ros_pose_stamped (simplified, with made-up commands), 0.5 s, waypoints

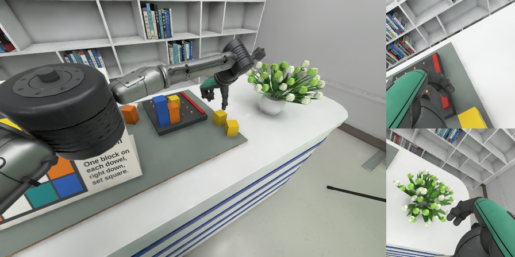R 579 -468 403, -1 1 -100, 98 20 -1, 63, tips 15 8 125, 24 86 126, 6 85 125, -10 40 66, -21 39 59. L 716 -93 105, 10 -15 -98, -85 -53 -1, 62, tips 15 -8 124, 23 -85 125, 6 -85 125, -10 -40 65, -22 -40 59. Base. Head 0 22. Camera 245 0 387, 75 0 -66, 0 -100 0
right_pose: {position: {x: 0.5788, y: -0.4680, z: 0.4026}, orientation: {x: -0.633, y: -0.774, z: 0.001, w: 0.007}}
right_gripper: {position: 0.0627}
right_thumb: {thumb_x: 0.0150, thumb_y: 0.0078, thumb_z: 0.1247}
right_index: {index_x: 0.0236, index_y: 0.0857, index_z: 0.1256}
right_middle: {middle_x: 0.0060, middle_y: 0.0853, middle_z: 0.1253}
right_ring: {ring_x: -0.0101, ring_y: 0.0398, ring_z: 0.0659}
right_little: {little_x: -0.0215, little_y: 0.0393, little_z: 0.0595}
left_pose: {position: {x: 0.7162, y: -0.0928, z: 0.1054}, orientation: {x: 0.870, y: -0.484, z: 0.083, w: 0.041}}
left_gripper: {position: 0.0623}
left_thumb: {thumb_x: 0.0148, thumb_y: -0.0079, thumb_z: 0.1242}
left_index: {index_x: 0.0234, index_y: -0.0853, index_z: 0.1252}
left_middle: {middle_x: 0.0065, middle_y: -0.0851, middle_z: 0.1254}
left_ring: {ring_x: -0.0098, ring_y: -0.0404, ring_z: 0.0655}
left_little: {little_x: -0.0217, little_y: -0.0396, little_z: 0.0591}
base: {forward: 0.0000, left: 0.0000, turn_left: 0.000}
head: {pan: 0.000, tilt: 0.376}

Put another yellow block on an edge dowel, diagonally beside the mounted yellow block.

right_pose: {position: {x: 0.5790, y: -0.4677, z: 0.4025}, orientation: {x: -0.633, y: -0.774, z: 0.001, w: 0.007}}
right_gripper: {position: 0.0629}
right_thumb: {thumb_x: 0.0150, thumb_y: 0.0076, thumb_z: 0.1247}
right_index: {index_x: 0.0237, index_y: 0.0853, index_z: 0.1255}
right_middle: {middle_x: 0.0060, middle_y: 0.0855, middle_z: 0.1253}
right_ring: {ring_x: -0.0102, ring_y: 0.0402, ring_z: 0.0650}
right_little: {little_x: -0.0208, little_y: 0.0393, little_z: 0.0589}
left_pose: {position: {x: 0.7075, y: -0.1123, z: 0.0810}, orientation: {x: 0.869, y: -0.485, z: 0.090, w: 0.050}}
left_gripper: {position: 0.0619}
left_thumb: {thumb_x: 0.0149, thumb_y: -0.0080, thumb_z: 0.1242}
left_index: {index_x: 0.0233, index_y: -0.0855, index_z: 0.1252}
left_ring: {ring_x: -0.0098, ring_y: -0.0406, ring_z: 0.0661}
left_little: {little_x: -0.0208, little_y: -0.0388, little_z: 0.0597}
base: {forward: -0.0001, left: 0.0000, turn_left: 0.000}
